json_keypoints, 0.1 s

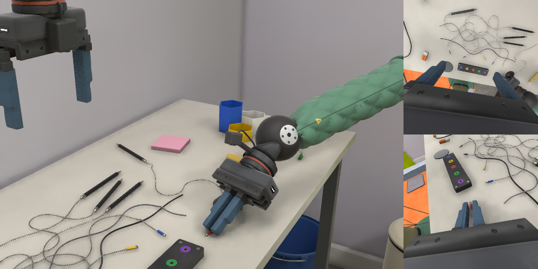R 576 -216 15, 22 80 -55, 96 -26 0, 10. L 710 -5 278, 0 1 -100, 0 -100 -1, 110. Camera 242 400 482, 47 -80 -39, -86 -51 0
{"right": {"points": [550.0, -312.9, 81.3, 562.0, -212.4, 15.1, 590.6, -220.3, 15.0]}, "left": {"points": [709.0, -6.2, 397.7, 709.7, -70.4, 277.3, 709.3, 59.6, 278.2]}}

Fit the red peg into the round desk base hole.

{"right": {"points": [549.1, -312.7, 81.0, 565.2, -213.3, 14.7, 585.7, -218.9, 14.7]}, "left": {"points": [709.0, -5.9, 397.7, 709.7, -70.3, 277.4, 709.3, 59.7, 278.0]}}
